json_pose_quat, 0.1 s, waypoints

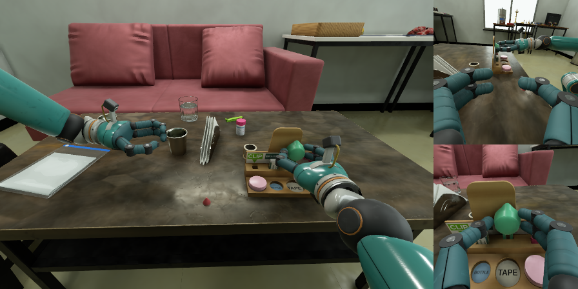R 581 -77 87, 96 23 -18, 24 -97 2, 39, tips 0 -28 145, 12 26 146, -12 31 147. L 512 236 118, 11 -99 -6, -99 -11 4, 34, tips 0 26 130, 12 -25 131, -12 -25 130. Base. Head 14 32. Camera 172 21 340, 83 20 -52, 24 -97 0
{"right": {"position": [0.581, -0.077, 0.087], "rotation": [0.071, -0.761, -0.098, -0.637], "gripper": 0.039, "thumb": [0.000, -0.028, 0.145], "index": [0.012, 0.026, 0.146], "middle": [-0.012, 0.031, 0.147]}, "left": {"position": [0.512, 0.236, 0.118], "rotation": [0.468, 0.552, -0.476, 0.500], "gripper": 0.034, "thumb": [0.000, 0.026, 0.130], "index": [0.012, -0.025, 0.131], "middle": [-0.012, -0.025, 0.130]}, "base": [0.000, 0.000, 0.000], "head": [0.240, 0.552]}

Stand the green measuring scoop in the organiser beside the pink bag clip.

{"right": {"position": [0.581, -0.076, 0.086], "rotation": [0.074, -0.761, -0.101, -0.637], "gripper": 0.042, "index": [0.012, 0.028, 0.146], "middle": [-0.012, 0.032, 0.147]}, "left": {"position": [0.512, 0.235, 0.119], "rotation": [0.465, 0.550, -0.478, 0.504], "gripper": 0.035, "index": [0.012, -0.026, 0.131]}, "base": [0.000, 0.001, 0.000]}
